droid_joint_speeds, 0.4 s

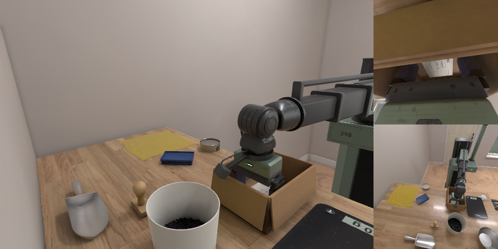R joints 9 124 133 -1 -94 -8, 686 -106 32, -7 0 -100, -2 -100 0, 87. Torso joints 654. Base. Camera 1080 134 336, -59 -76 -28, -78 62 -4

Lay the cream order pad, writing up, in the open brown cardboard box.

[0.00, 0.000, 0.000, 0.00, 0.00, 0.00, 0.07, 0.105, 0.000, 0.000, 0.000]
